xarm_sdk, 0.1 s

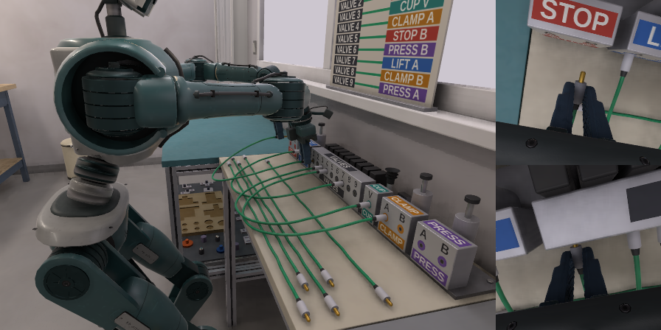R 524 122 857, 21 0 -98, 1 -100 0, 12. L 490 288 896, 21 -1 -98, 0 -100 1, 12. Base. Camera 140 -765 1184, 20 92 -34, 98 -22 0
right.set_servo_cartesian([524.3, 122.4, 857.4, -179.9, -11.9, 0.3])
right.set_gripper_position(90)
left.set_servo_cartesian([489.7, 287.7, 896.2, 179.6, -12.1, 0.2])
left.set_gripper_position(91)
base.move(0.0, 0.0, 0.0)

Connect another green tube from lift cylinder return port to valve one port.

right.set_servo_cartesian([534.4, 121.4, 857.4, -179.9, -12.1, 0.2])
right.set_gripper_position(0)
left.set_servo_cartesian([489.9, 287.7, 896.2, 179.6, -12.1, 0.2])
left.set_gripper_position(1)
base.move(-0.1, 0.0, 0.0)
